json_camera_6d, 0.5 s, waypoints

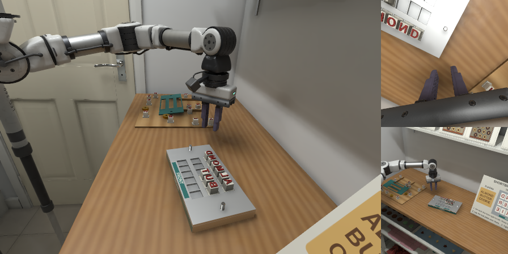R 59 -7 570, -4 89 46, -85 -27 45, 26. Base. Camera 329, 5 -89 -45
{"arm": {"position": [0.059, -0.007, 0.570], "rotation": [-0.525, 0.368, -0.767, -0.850, -0.273, 0.451], "gripper": 0.026}, "base": [0.000, 0.000, 0.000]}

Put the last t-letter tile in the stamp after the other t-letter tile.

{"arm": {"position": [0.076, -0.052, 0.690], "rotation": [-0.988, 0.028, -0.151, -0.147, -0.457, 0.877], "gripper": 0.026}, "base": [0.000, 0.000, 0.000]}
